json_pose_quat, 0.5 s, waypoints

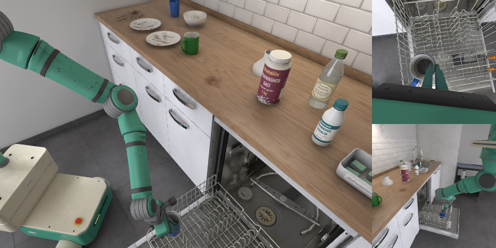R 624 -164 493, 31 19 -93, 48 -88 -2, 8. Camera 749 -572 1511, -12 71 -69, 99 16 -1
{"arm": {"position": [0.624, -0.164, 0.493], "rotation": [0.055, -0.953, -0.241, -0.177], "gripper": 0.008}}

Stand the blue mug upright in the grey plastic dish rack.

{"arm": {"position": [0.619, -0.157, 0.409], "rotation": [0.057, -0.953, -0.240, -0.177], "gripper": 0.000}}
